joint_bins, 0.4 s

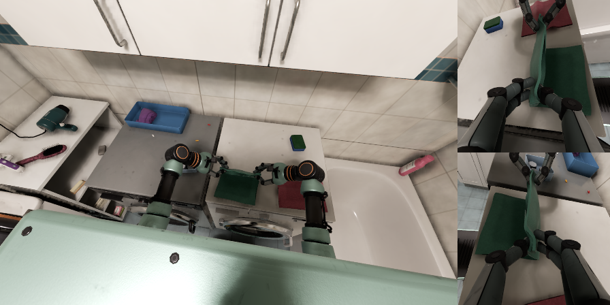R joints -1 -1 97 42 -82 -8, 458 -71 956, 21 68 -70, 96 1 29, 0, tips 0 -8 146, 12 7 147, -12 9 147. L joints -1 1 96 45 -81 -7, 463 86 957, 22 -68 -70, -96 -1 -29, 0, tips 0 7 146, 12 -6 147, -12 -10 147. Torso joints 893. Base. Head 9 57. Camera 118 11 1641, 53 8 -84, 15 -99 0

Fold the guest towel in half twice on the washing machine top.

76 124 151 145 184 63 0 128 128 128 128 128 128 128 128 128 76 132 151 151 186 65 0 128 128 128 128 128 128 128 128 128 128 128 128 128 128 128
